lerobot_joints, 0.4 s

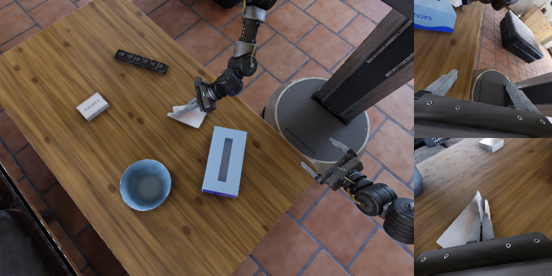R joints 13 33 -57 74 34 -48 -117, 529 -413 482, 66 -41 -63, -52 -85 1, 2. L joints 30 29 -59 85 -63 7 -144, 348 53 568, -28 -78 -55, -93 7 37, 110. Torso joints 605. Camera 774 -68 1308, -24 -23 -94, -72 69 2
{"right_j1.pos": 13.3, "right_j2.pos": 32.9, "right_j3.pos": -57.1, "right_j4.pos": 74.2, "right_j5.pos": 33.8, "right_j6.pos": -47.9, "right_j7.pos": -116.5, "right_grip.pos": 2, "left_j1.pos": 29.5, "left_j2.pos": 28.6, "left_j3.pos": -59.1, "left_j4.pos": 84.5, "left_j5.pos": -62.7, "left_j6.pos": 6.7, "left_j7.pos": -144.4, "left_grip.pos": 100, "t1.pos": 605.1}

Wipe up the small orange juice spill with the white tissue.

{"right_j1.pos": 17.1, "right_j2.pos": 34.1, "right_j3.pos": -51.3, "right_j4.pos": 65.1, "right_j5.pos": 21.1, "right_j6.pos": -40.8, "right_j7.pos": -110.6, "right_grip.pos": 0, "left_j1.pos": 29.5, "left_j2.pos": 28.6, "left_j3.pos": -59.1, "left_j4.pos": 84.6, "left_j5.pos": -62.7, "left_j6.pos": 6.7, "left_j7.pos": -144.3, "left_grip.pos": 100, "t1.pos": 604.9}
